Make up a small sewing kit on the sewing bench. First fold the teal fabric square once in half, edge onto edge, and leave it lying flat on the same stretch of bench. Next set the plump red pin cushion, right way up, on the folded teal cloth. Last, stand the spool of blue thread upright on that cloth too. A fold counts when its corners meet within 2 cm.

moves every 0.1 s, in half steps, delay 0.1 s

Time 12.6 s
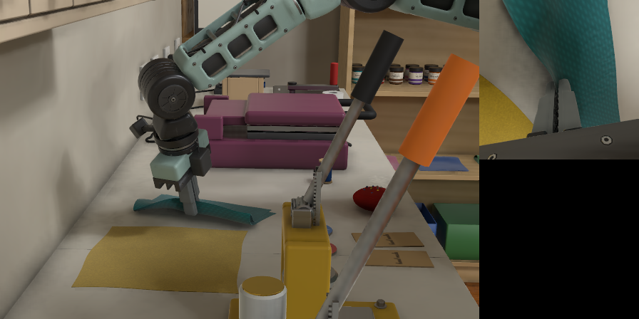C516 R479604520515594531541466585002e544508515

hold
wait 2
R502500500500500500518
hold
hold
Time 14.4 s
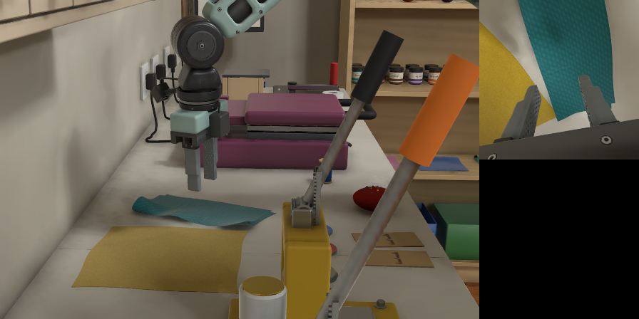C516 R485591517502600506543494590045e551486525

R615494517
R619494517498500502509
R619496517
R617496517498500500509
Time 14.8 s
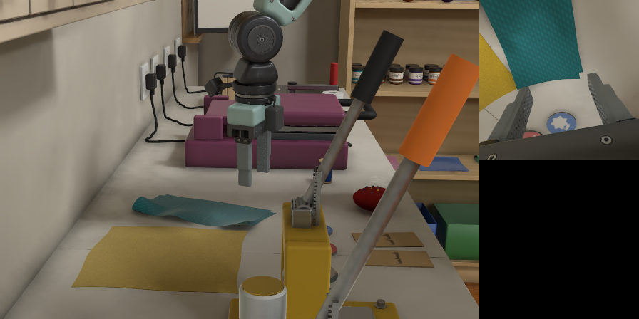C516 R507590521501600504543496590064e562470528

R615496517496500499500
R615494517496500499510
R617494517498500500500
R617496515498500500509
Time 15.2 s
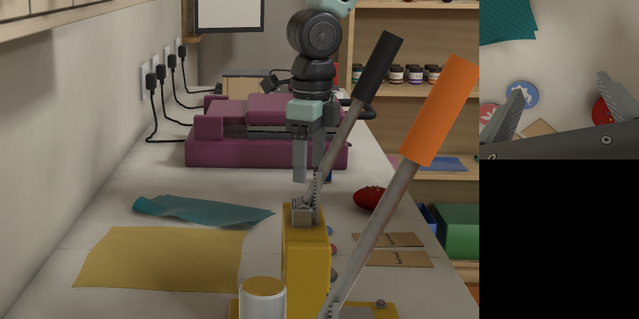C516 R530589524500600502543498590083e573459530

R615496517
R609496517498500500504
R589496514
R564496509498500500500
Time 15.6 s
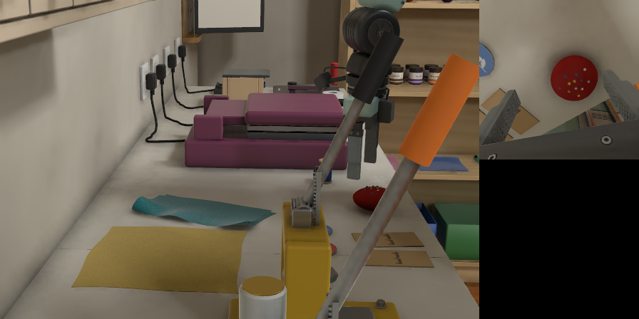C516 R553588528500600501543499590096e584451532

R534498503
hold
hold
hold
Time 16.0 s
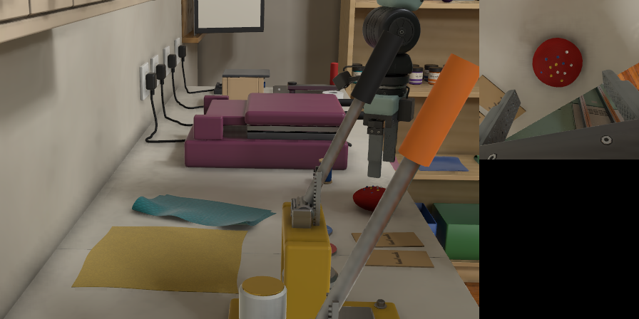C516 R559588529500600500543500590096e588449533

hold
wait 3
R496514499
R491530502
R491544502
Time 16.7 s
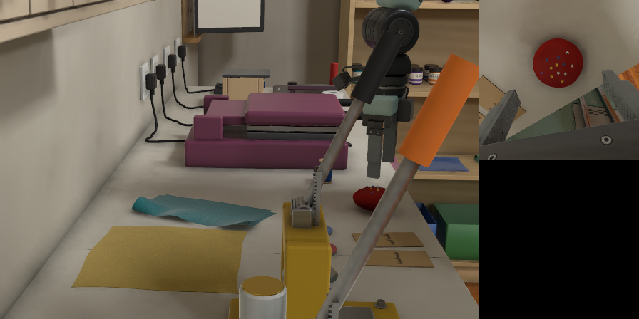C516 R558589529500600500543500590096e586450533

R493550503
R496550501
R496546501
R498540500
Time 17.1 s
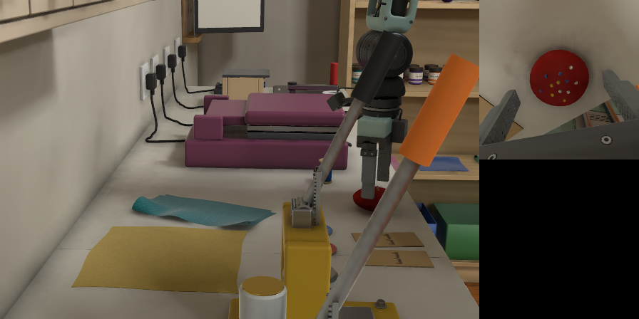C516 R557597529501600500543500590096e576457532

R500534500
R502520498
hold
hold
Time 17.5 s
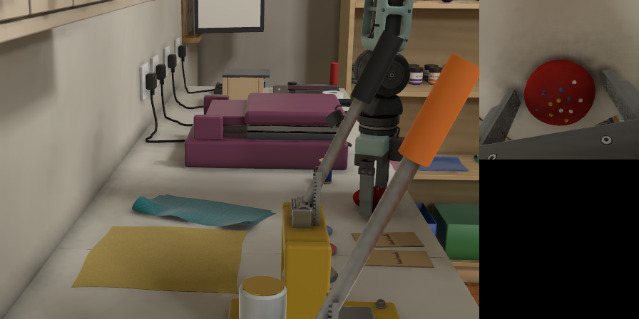C516 R557605529500600500543500590096e569462531

R500498500500500500462
hold
hold
hold
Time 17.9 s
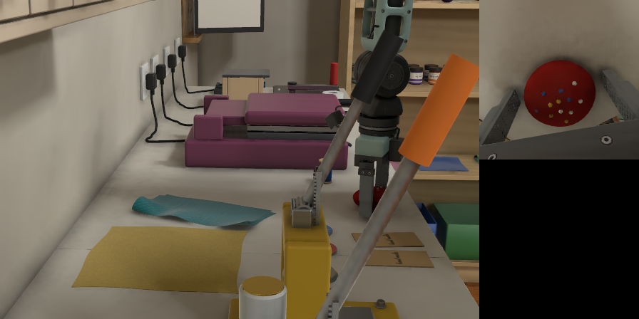C516 R557605529500600500543500590096e569462531

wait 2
R502498498
R502484498
R500466498
R500444500
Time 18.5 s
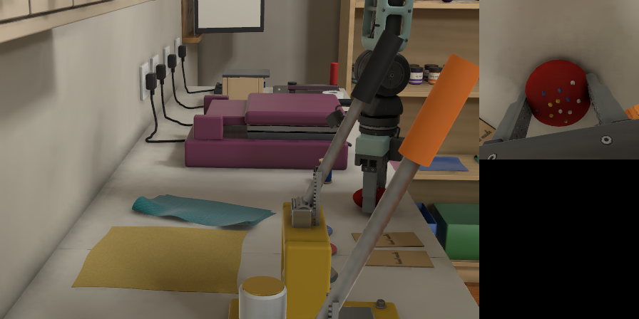C516 R557604529500600500543500590059e570462531

R496432499
R482432500
R464444499
R459466500
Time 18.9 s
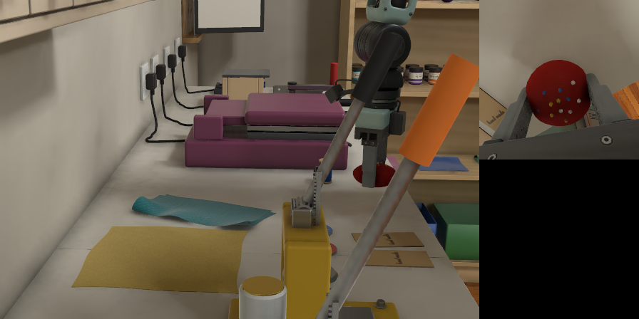C516 R555592529500600500543500590059e582453533

R464486499
R478496498
hold
hold
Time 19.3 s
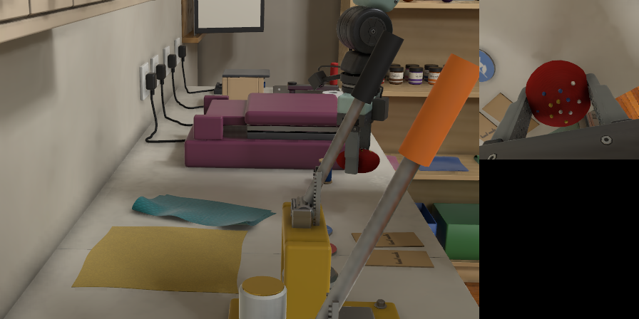C516 R548588529500600500543500590059e583452535

R500500500
hold
R488500500
R467500500
R439500498
R413500499
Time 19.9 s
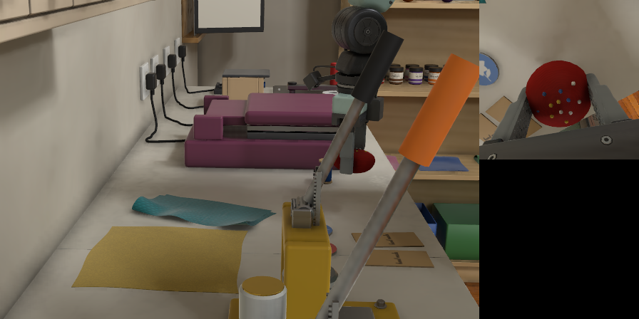C516 R545588529500600500543500590059e582453535

R394502499
R388502500
R388502500
R386502500
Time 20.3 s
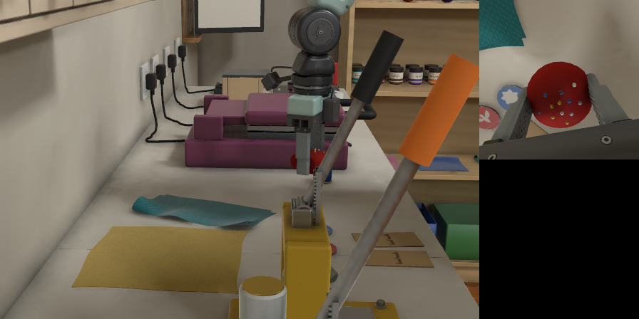C516 R526589530501600500543500590059e573459536

R384502499
R384502499
R386500500
R388500500
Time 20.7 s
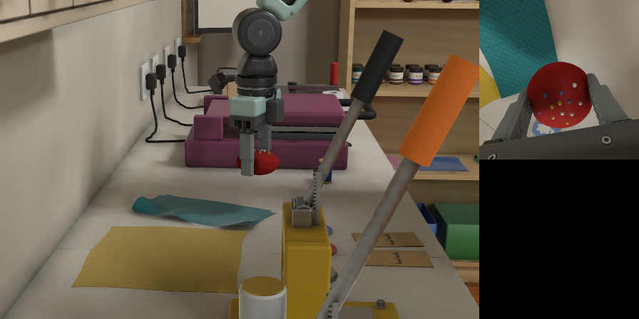C516 R502589530501600500543500590059e562470536

R386502500
R386504500
R396514500
R414534499
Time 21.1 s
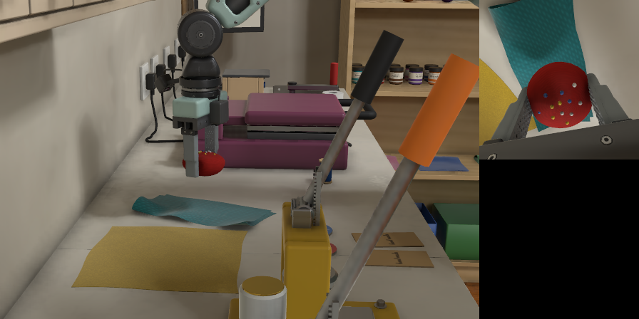C516 R479590530501600500543500590059e551486536

R441552499
R470558498
R490550500
R498538500
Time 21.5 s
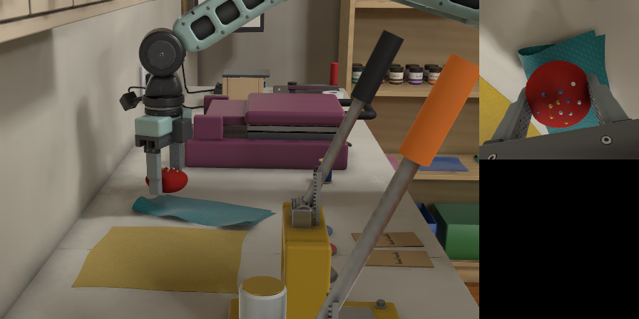C516 R466599530501600500543500590059e543504535

R500524500502500502530
R502510498
hold
hold
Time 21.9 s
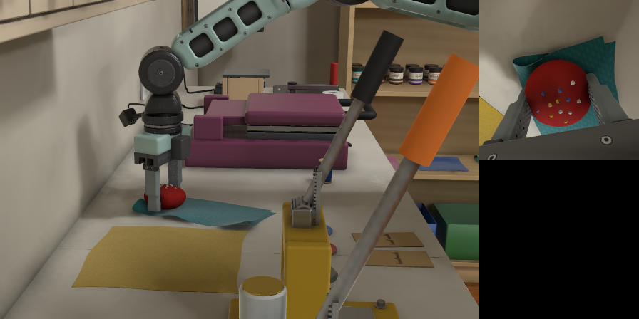C516 R466605530500600500543500590059e542507535

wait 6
R502498500
hold
hold
hold
R502474498
R502450498
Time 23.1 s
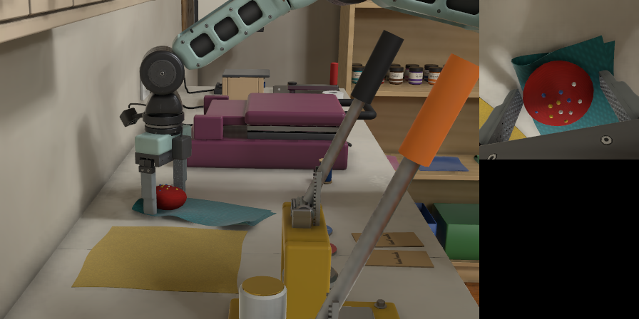C516 R466605530500600500543500590089e542507535

R502424500
R511418504500500500497
R537426518
R569452532500500500493
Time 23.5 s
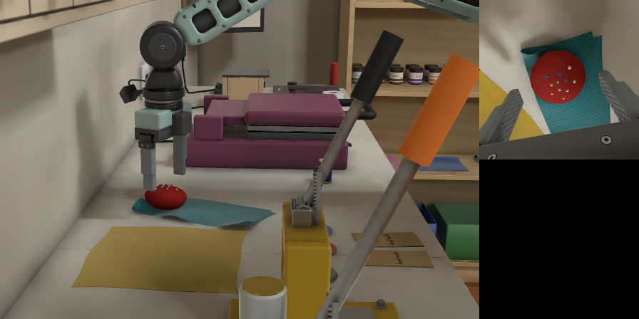C516 R467592531500600500543500590089e545498535

R593478545
R602492549500500500489e553416539
R606498552
R608500552500500498497
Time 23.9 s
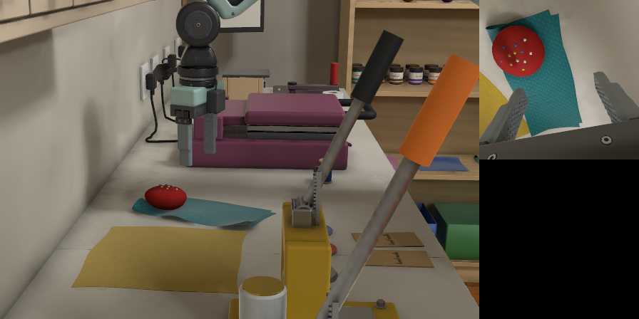C516 R483586539499600500543500590078e554480541

R608500552
R608500552500500498496
R606500552
R606500552500500500496
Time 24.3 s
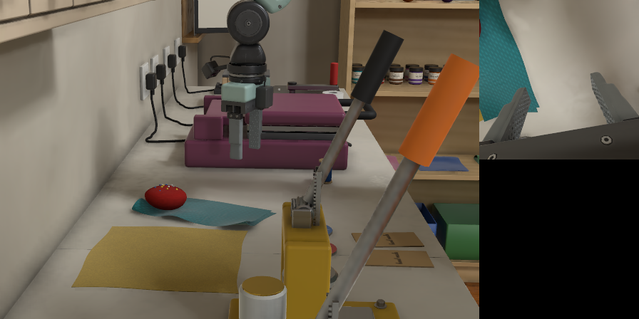C516 R504587549500600500543500590071e565468547

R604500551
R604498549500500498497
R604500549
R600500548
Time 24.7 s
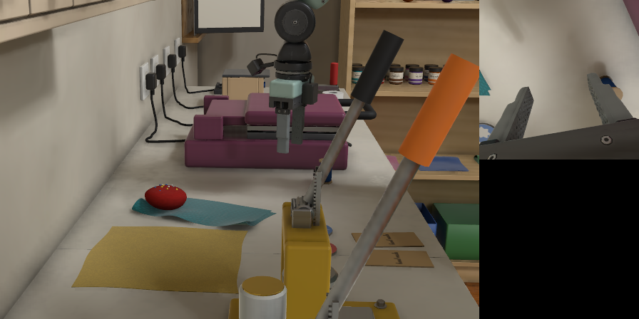C516 R525587560499600500543500590064e576459553

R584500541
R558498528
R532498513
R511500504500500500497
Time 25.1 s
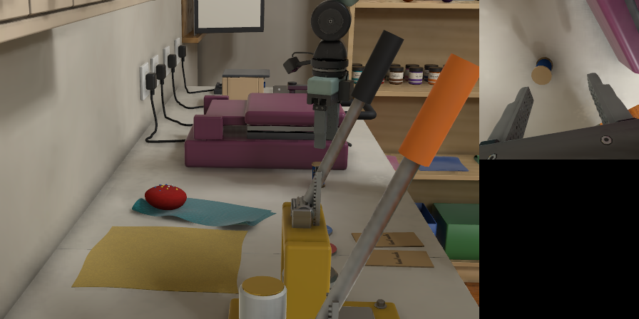C516 R541587568500600500543500590064e584455558

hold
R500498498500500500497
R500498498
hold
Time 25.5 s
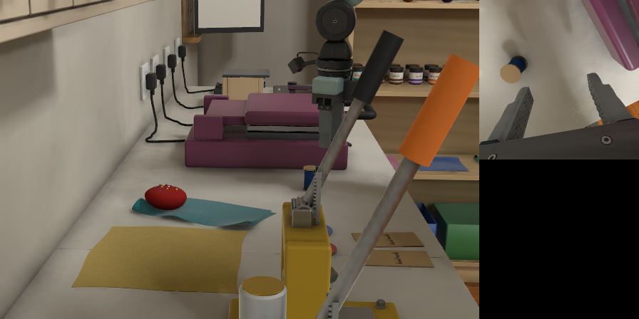C516 R543587569500600500543500590064e584454558

hold
hold
R491504486
R479512473
R467520459
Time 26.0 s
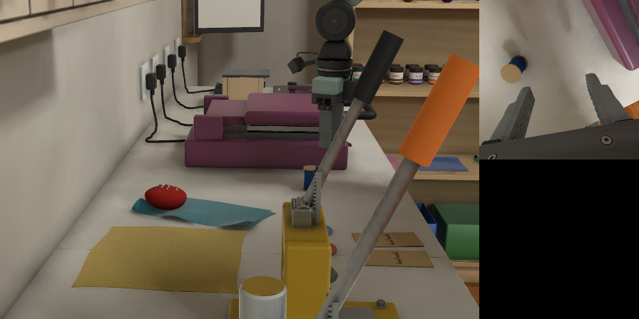C516 R542587568500600500543500590061e584455558

R462524454
R461528451
R467534459
R479540473
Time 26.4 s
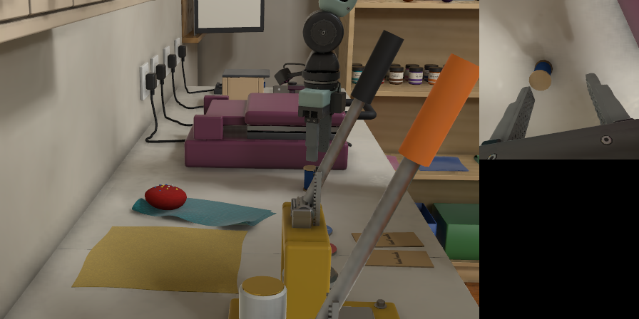C516 R536591561500600500543500590061e576459553

R489544486
R497540495
R500534498
R502520498
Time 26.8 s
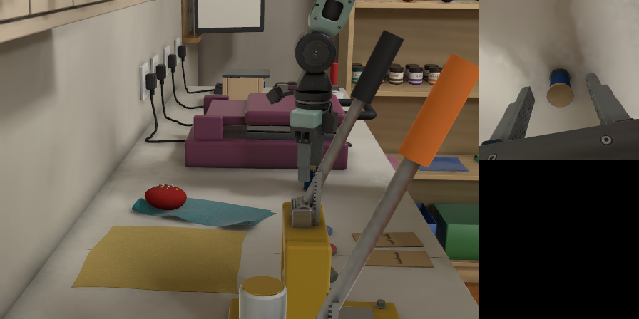C516 R532601556500600500543500590061e569465552

hold
R500500498
R500498500500500500461
hold
hold
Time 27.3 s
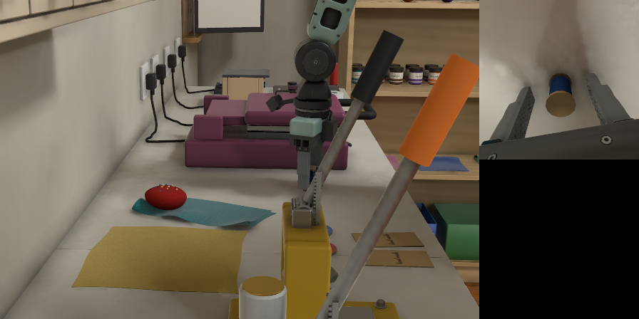C516 R532604556500600500543500590061e567467552

hold
hold
hold
R502496498500500500495
R502484498
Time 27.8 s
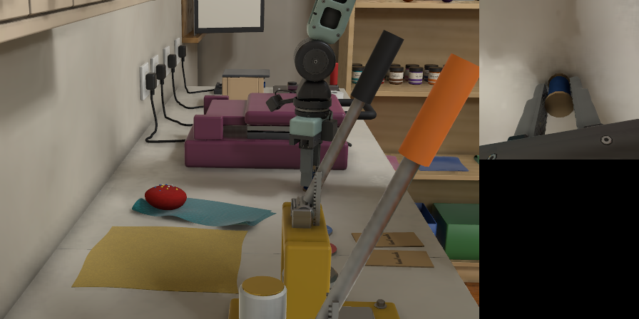C516 R532603556500600500543500590026e567467552

R500468498
R498448498
R497436495
R487436485
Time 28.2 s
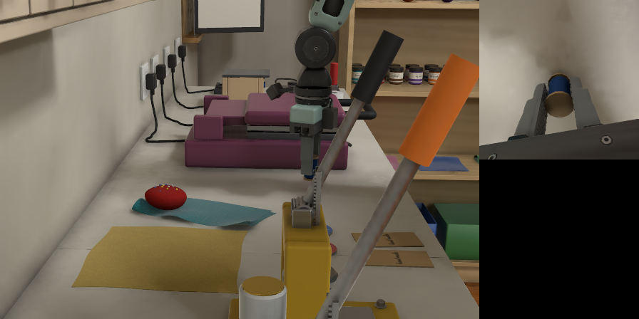C516 R532596556500600500543500590026e571463552

R473446474
R467468469
R473486472
R487498483
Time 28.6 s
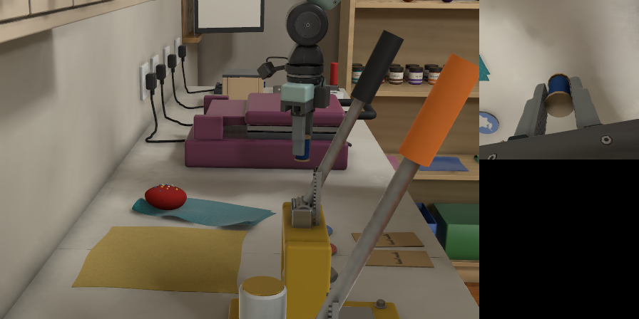C516 R527587552500600500543500590026e576458549

hold
hold
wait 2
R485498485
R467498469
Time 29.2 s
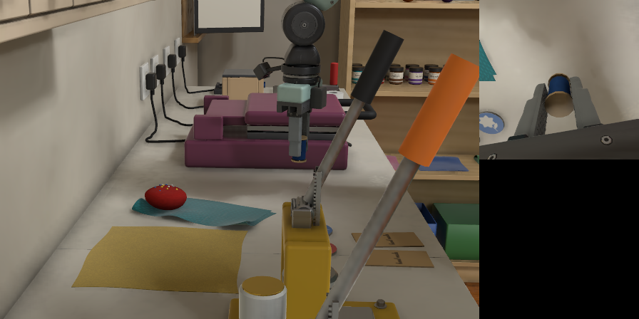C516 R525587550500600500543500590026e575459548

R447500449
R431500435
R421502427
R419502425
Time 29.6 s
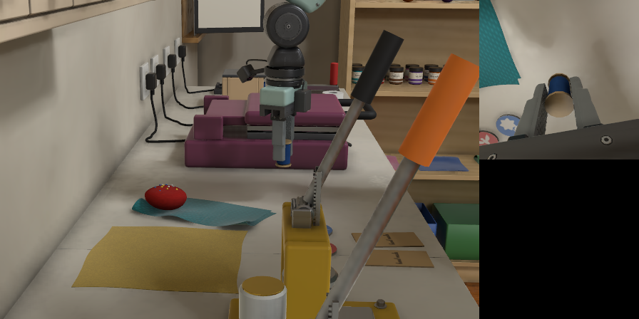C516 R518587543500600500543500590026e570463543

R419502425
R423508428
R434528440
R452548456
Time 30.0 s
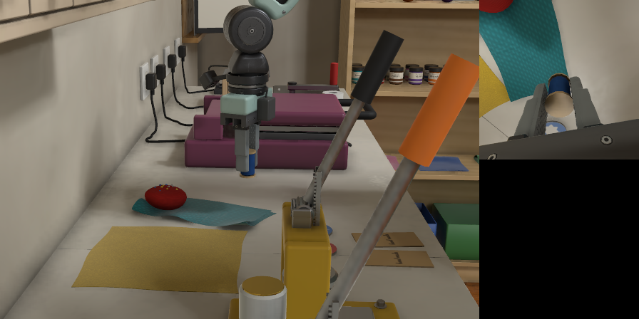C516 R499588527501600500543499590026e561471535

R474556475
R490552490
R498542498
R502532500
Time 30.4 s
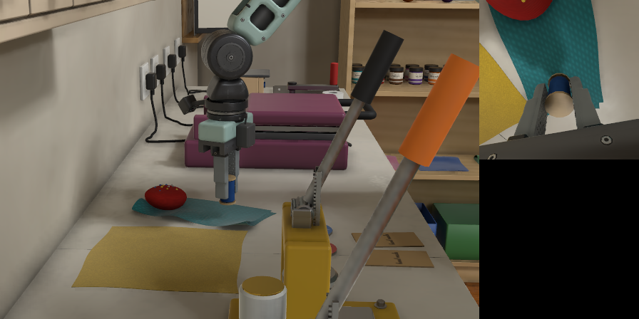C516 R493597521500600500543500590026e554481531

R502516500
hold
hold
hold
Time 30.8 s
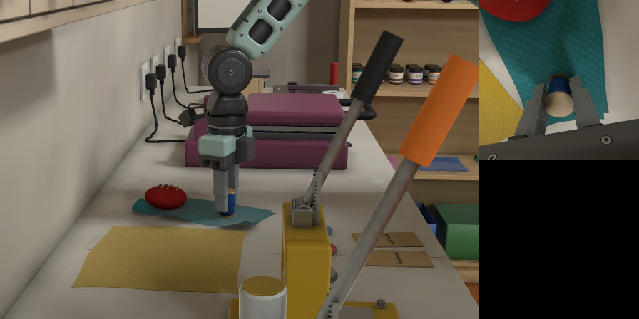C516 R493603521500600500543500590026e552484531

R502498498500500500526
hold
hold
hold
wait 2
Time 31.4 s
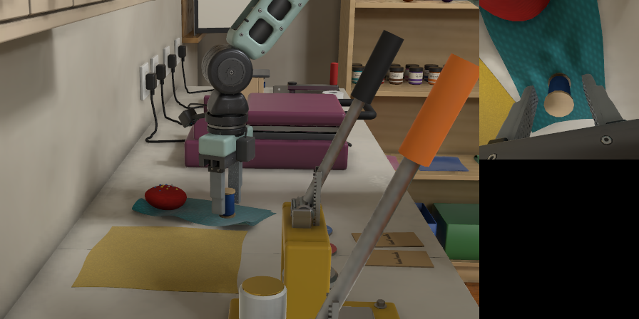C516 R493603521500600500543500590052e552484531

R500488500
R500468500
R500444498
R502424498
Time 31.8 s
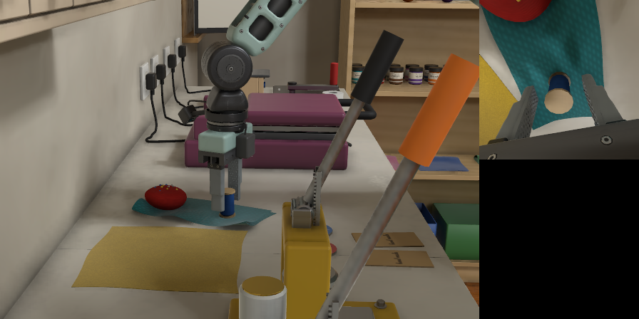C516 R492601521500600500543500590052e553482531

R514412501
R532412502
R553420502
R571428504
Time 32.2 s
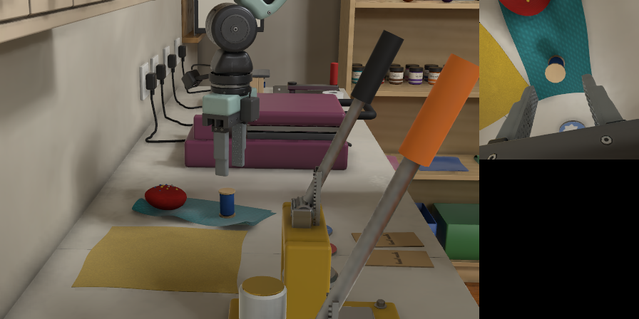C516 R494587521500600500543500590052e561472532

R572440506
R560454506
R538474503
R516488499
